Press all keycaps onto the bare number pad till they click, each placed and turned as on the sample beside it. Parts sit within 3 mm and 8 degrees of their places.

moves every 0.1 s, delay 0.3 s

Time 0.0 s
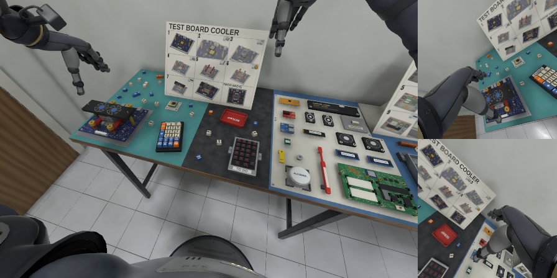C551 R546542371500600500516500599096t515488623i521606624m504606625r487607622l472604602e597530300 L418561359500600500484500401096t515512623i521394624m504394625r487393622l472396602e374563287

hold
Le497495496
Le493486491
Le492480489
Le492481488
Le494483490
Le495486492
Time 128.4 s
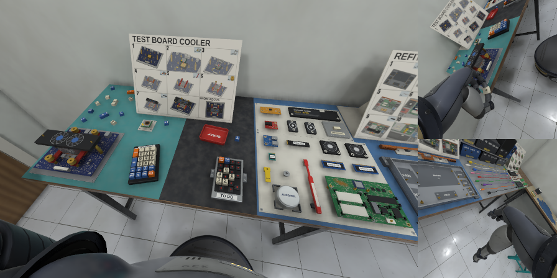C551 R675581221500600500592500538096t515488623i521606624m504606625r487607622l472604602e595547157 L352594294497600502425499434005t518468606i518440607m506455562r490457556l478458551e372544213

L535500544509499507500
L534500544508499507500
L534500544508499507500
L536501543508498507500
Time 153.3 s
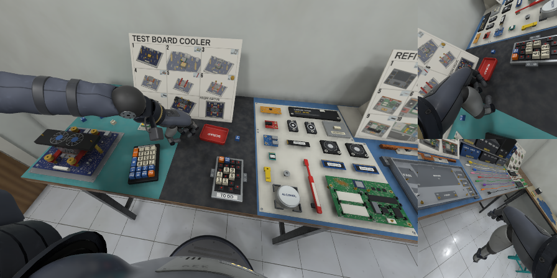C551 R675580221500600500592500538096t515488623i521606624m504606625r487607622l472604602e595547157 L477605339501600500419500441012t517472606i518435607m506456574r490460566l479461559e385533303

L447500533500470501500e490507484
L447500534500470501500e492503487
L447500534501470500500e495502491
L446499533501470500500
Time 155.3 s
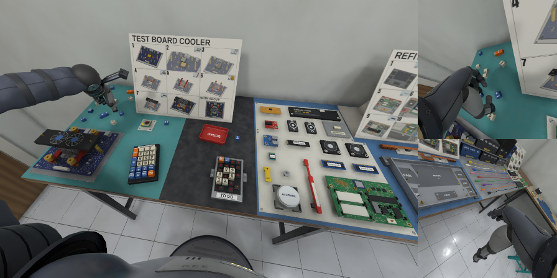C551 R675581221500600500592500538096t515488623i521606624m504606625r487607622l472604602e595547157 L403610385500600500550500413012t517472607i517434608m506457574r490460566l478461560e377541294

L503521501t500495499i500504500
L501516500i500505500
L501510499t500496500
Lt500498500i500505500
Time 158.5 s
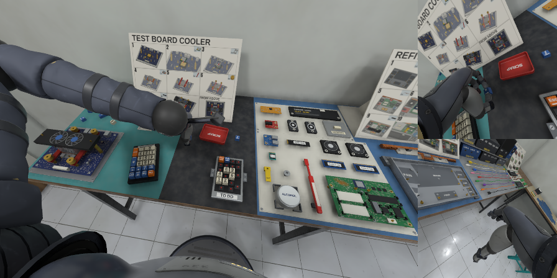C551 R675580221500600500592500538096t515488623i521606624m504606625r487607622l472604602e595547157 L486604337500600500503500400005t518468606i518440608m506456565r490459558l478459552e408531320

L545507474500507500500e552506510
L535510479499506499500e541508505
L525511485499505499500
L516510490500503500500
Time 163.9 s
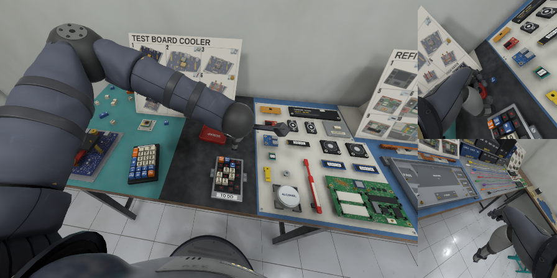C551 R675580221500600500592500538096t515488623i521606624m504606625r487607622l472604602e595547157 L524605339499600500480500402014t517474606i517433608m506457574r490460566l478461560e443532329

L502506508t500499500
L500502502500500500500
hold
hold
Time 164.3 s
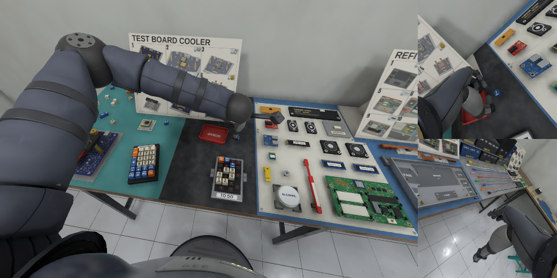C551 R675580221500600500592500538096t515488623i521606624m504606625r487607622l472604602e595547157 L526609350500600500479500402011t517472606i518435607m506457573r490460566l479461559e444535330

hold
L502508500
L504517499
L504521499500501499500
L503521499t500496500i500504500
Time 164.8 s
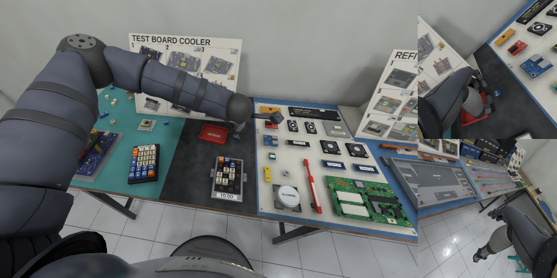C551 R675580221500600500592500538096t515488623i521606624m504606625r487607622l472604602e595547157 L526610350500600500479500402012t517472606i518434607m506457574r490460566l478461560e444536330

L501516500t500495500i500505500
L500510500e505502500
L500504500i500505500e502500500
Lt500498500i500505500e501500500
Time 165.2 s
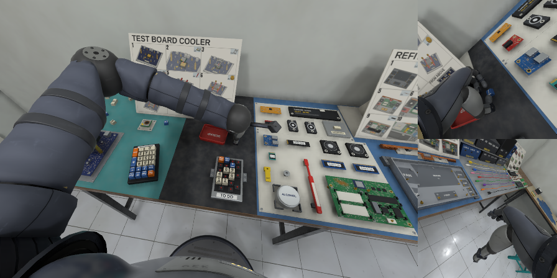C551 R675580221500600500592500538096t515488623i521606624m504606625r487607622l472604602e595547157 L528618350500600500478500403009t517470606i518436608m506457574r490460566l478461560e446541331

Lt500502499i500501499
Lt501499498i501502498m500500498r500500497l501500498
Lt501498498m500500497
Lt500496499i500503499m500500497r500500497l501500497
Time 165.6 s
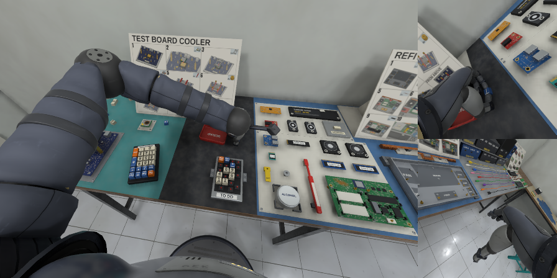C551 R675580221500600500592500538096t515488623i521606624m504606625r487607622l472604602e595547157 L528620350500600500478500402005t517468607i518440608m506457574r490460566l478461560e446542331

Li500504499m500500497r500500497
L500496500m500500497r500500497l500500498
L500491500m500500497r500500497l500500498
L499481499500499500500m500500497r500500497l500499498
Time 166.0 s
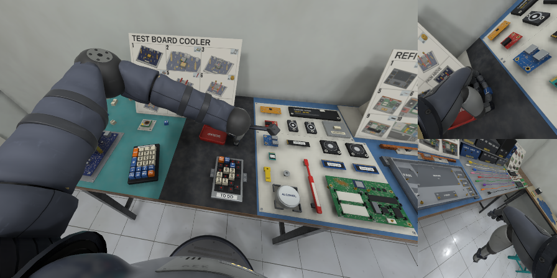C551 R675580221500600500592500538096t515488623i521606624m504606625r487607622l472604602e595547157 L528620350500600500478500402005t518468606i518440608m506456571r490460563l479461557e447542331

L498473495
L493470483500499500500m500500497r500499498l500499498
L488472469500498500500e491478496
L482484455500497500500e492483497
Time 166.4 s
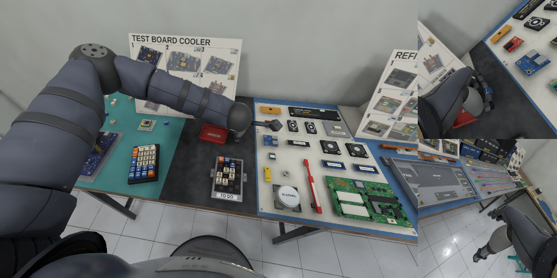C551 R675580221500600500592500538096t515488623i521606624m504606625r487607622l472604602e595547157 L528614349500600500479500402005t518468606i518440608m507456567r490460560l479460554e446540331

L479496448500497501500m500499499r500499499l500499499e498491498
L480506452e501500500
L484511461500498500500e505505501
L489513472e506506502
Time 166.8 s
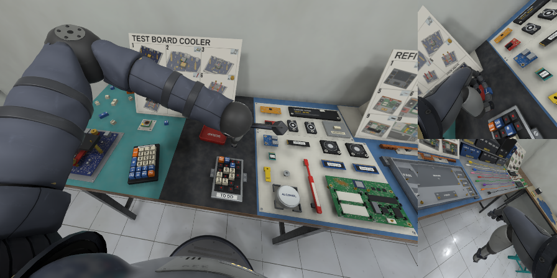C551 R675581221500600500592500538096t515488623i521606624m504606625r487607622l472604602e595547157 L522605334501600500482501402005t518468606i518440608m507456565r490459558l478459553e442532330

L493511482499499501500
L496507491
hold
hold
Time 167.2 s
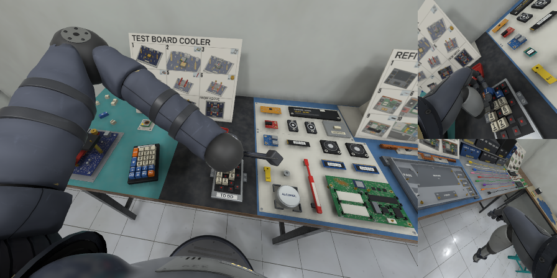C551 R675580221500600500592500538096t515488623i521606624m504606625r487607622l472604602e595547157 L516609319501600501484501401005t518468606i518440608m506455564r490459557l478458552e444533330

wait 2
L500502499
L500504499500501500500
L500505499
L499505500
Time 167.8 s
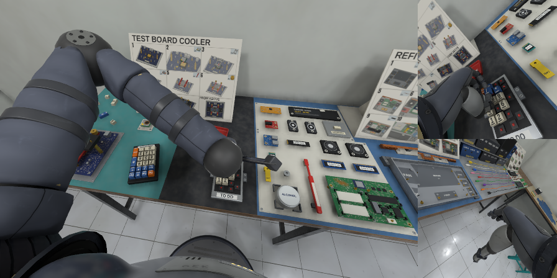C551 R675580221500600500592500538096t515488623i521606624m504606625r487607622l472604602e595547157 L515610318500600500484500401005t518468606i518440608m506455564r490459557l478458552e445534330

L499504500
L500502500t500498499i501504498r500499500
Lt500499500i500501500
Lt500501500i500499500r500501500
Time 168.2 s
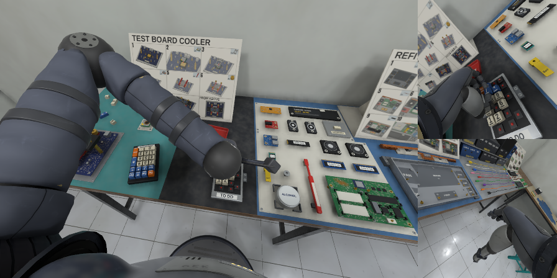C551 R675580221500600500592500538096t515488623i521606624m504606625r487607622l472604602e595547157 L515612318500600500483500401005t518468606i518440608m506455564r490459557l478458552e445535330

L500498500t500503500i500498500r500501500
L499494498498500500500t500504500i500496500
L497492487491500501500t500505500i499495500
L495493477485500502500t499510501i498489500m500501505r500500502l500501501
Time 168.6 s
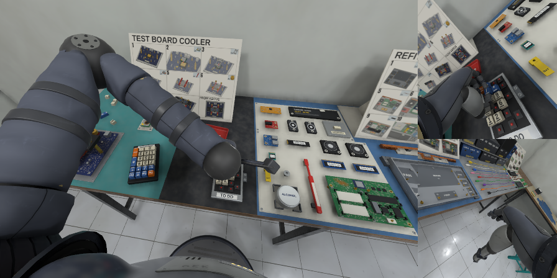C551 R675580221500600500592500538096t515488623i521606624m504606625r487607622l472604602e595547157 L515613318500600500484500401005t518468607i518440608m506455564r490458557l478458552e445536330

L496495483489500502500t499508501m500501507r499499504l501503503
L498498494t499505500m500501507r500501506l500501503
L500500499499500500500i500498499m500500505r500501503l500500502
Lm500500503r500500502l500500502
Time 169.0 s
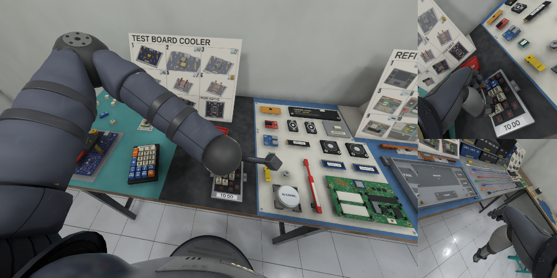C551 R675580221500600500592500538096t515488623i521606624m504606625r487607622l472604602e595547157 L514610312498599488484488402016t517475607i517433608m507456565r491459558l478459552e442535330

Lm500500502r500500502
Ll500500502
Lr500500502
Lr500500502l500500502
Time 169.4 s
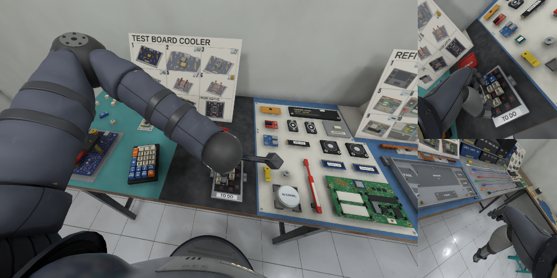C551 R675580221500600500592500538096t515488623i521606624m504606625r487607622l472604602e595547157 L513610310498599485484484403023t516480607i517427607m506457573r490459563l478460556e442535330

Ll501501502
L499504501l501500501
L498509501l501500501
L499512500
L499512499e505504500
L499515498
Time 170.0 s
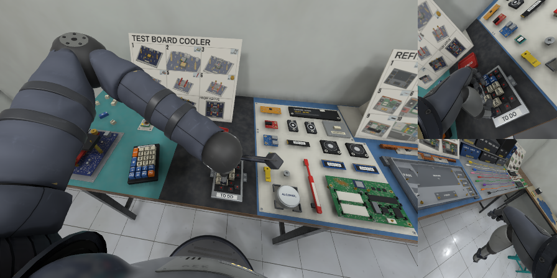C551 R675580221500600500592500538096t515488623i521606624m504606625r487607622l472604602e595547157 L513610310498599485484484403023t516480607i517427607m506457574r490460566l479461559e442536330

L499517497i499497504
Li498495507
L499514497i498493508
hold
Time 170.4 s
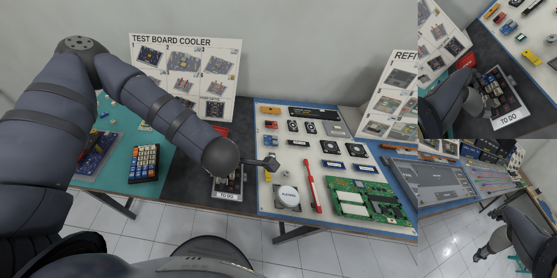C551 R676580221500600500592500538096t515488623i521606624m504606625r487607622l472604602e595547158 L513613311499599487484487402021t516480607i518431603m506457574r490460566l479461560e443537331

Li497491509
L499512497i497490510
L499501498i497489511
L498490501497500503500t501495500i499497508
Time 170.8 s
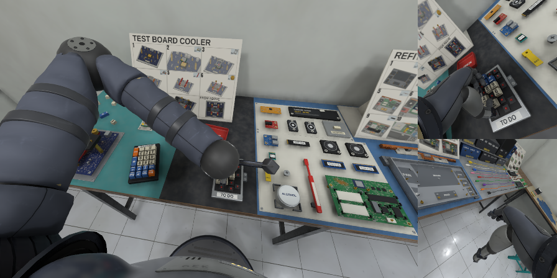C551 R676580221500600500592500538096t515488623i521606624m504606625r487607622l472604602e595547158 L513613312500599489484489402021t516480607i518431603m506457574r490460566l479461560e443537331

L495486514505498501500i500503501
L491485527513496499500t501495500i501504497
L481487530510493499500t501497500i501504497e481487496
L472490530504490499500t500498500i500503499
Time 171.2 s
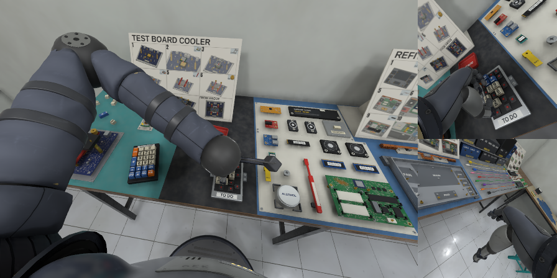C551 R675580221500600500592500538096t515488623i521606624m504606625r487607622l472604602e595547157 L513610312498599489484488402021t517477607i516427612m506457574r490460566l479461560e442535330

L462493534501487500500
L456497539500485500500t499502499i500502499
L453499542500484500500t500499499i501504498m500500498r500500498l500500498e453501486
L453500542500484500500t500501499i500501499m500500501r500500499l500501500e458500484
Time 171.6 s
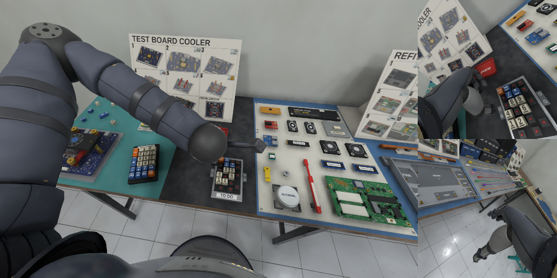C551 R675581221500600500592500538096t515488623i521606624m504606625r487607622l472604602e595547157 L504605326500600500496500400013t517473607i517433608m506457574r490460566l479461560e434531329

L453500542500484501500t500498499i500502499m500500499r500500499l500500499e463501484
L454500541500484501500t500499501i499498501m500500501r500500501l500500501e469503485
L453501542500484500500t500499501e472504485
L454502541501484500500e477505487
